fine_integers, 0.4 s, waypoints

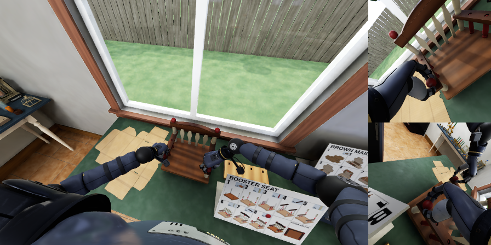R 410 -52 177, 0 -1 -100, -40 92 -1, 24, tips 16 29 124, 23 67 125, 6 68 125, -10 41 57, -21 41 51. L 420 221 177, 0 1 -100, -98 17 0, 22, tips 15 -29 124, 24 -66 125, 6 -67 124, -10 -41 57, -22 -41 51. Base. Head 14 49. Camera 124 20 877, 63 16 -76, 25 -97 0
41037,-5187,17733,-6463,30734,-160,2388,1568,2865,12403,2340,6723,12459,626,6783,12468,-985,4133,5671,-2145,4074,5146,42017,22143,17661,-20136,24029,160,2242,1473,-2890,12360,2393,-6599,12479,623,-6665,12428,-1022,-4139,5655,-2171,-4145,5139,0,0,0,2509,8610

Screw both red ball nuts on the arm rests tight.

41085,-5186,17716,3702,31165,-32,758,1693,4731,11846,2240,5809,12258,576,5819,12162,-1051,4245,5610,-2088,4029,5198,42087,21958,17777,-11512,29242,24,729,1643,-4410,11914,2291,-5796,12330,619,-5760,12128,-1032,-4247,5593,-2143,-4178,5116,1,0,-3,2526,8608
